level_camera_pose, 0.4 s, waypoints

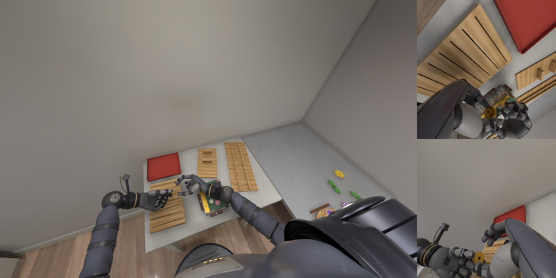R -137 635 271, -93 17 -31, -32 0 95, 38, tips 15 20 124, 24 73 125, 7 73 125, -10 40 66, -21 39 60. L -175 646 254, 97 -3 25, -2 -100 -6, 9, tips 16 -31 124, 15 -65 125, 6 -45 63, -10 -43 56, -22 -41 51. Base. Camera 771, 0 74 68, 100 0 0
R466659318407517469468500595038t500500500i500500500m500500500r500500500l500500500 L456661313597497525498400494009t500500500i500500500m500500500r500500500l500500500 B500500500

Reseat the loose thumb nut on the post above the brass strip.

R464659317407517469468500595038t500499500i500499500r500501499 L453661314593483531484401494000t500488497i502512496r500499500
